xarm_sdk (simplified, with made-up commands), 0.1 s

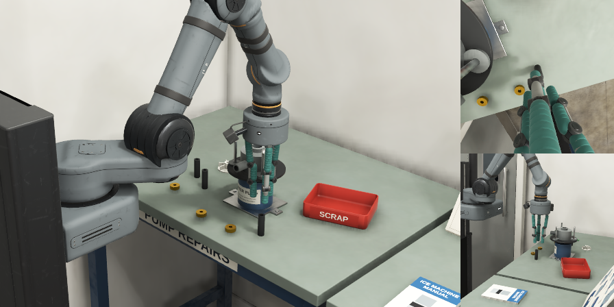R 486 -97 105, 0 1 -100, 43 -90 0, 28. Base. Camera -686 -1116 912, 66 63 -42, 70 -72 2
arm.set_servo_cartesian([486.3, -97.4, 105.2, -179.7, -0.2, 25.3])
arm.set_gripper_position(186)
base.move(0.0, 0.0, 0.0)

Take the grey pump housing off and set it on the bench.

arm.set_servo_cartesian([503.8, -78.4, 141.4, -179.5, 0.3, 21.6])
arm.set_gripper_position(451)
base.move(0.0, 0.1, 0.0)
